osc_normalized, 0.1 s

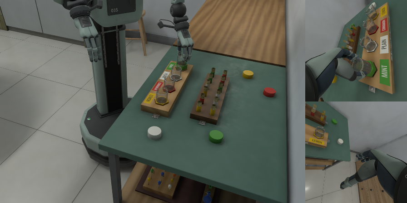R 492 -265 231, 0 0 -100, 100 0 0, 81, tips 13 -10 103, 18 89 104, 3 90 105, -11 90 102. L 444 150 90, -1 0 -100, -100 8 1, 37, tips 13 -13 104, 20 -63 105, 5 -63 105, -9 -36 47. Base. Camera 1320 -500 667, -69 39 -61, 48 88 3

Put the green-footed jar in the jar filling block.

[0.000, 0.000, 0.000, 0.000, 0.000, 0.000, -1.00, 0.000, 0.000, 0.000, 0.000, 0.000, 0.000, 0.000, 0.000, 0.000, 0.000, 0.000, 0.000, 0.000, -0.001, -0.020, -0.005, 0.000, 0.004, 0.46, 0.000, 0.000, 0.000, 0.000, 0.000, 0.000, 0.000, 0.000, 0.000, 0.000, 0.000, 0.000, 0.000, 0.000, 0.000]
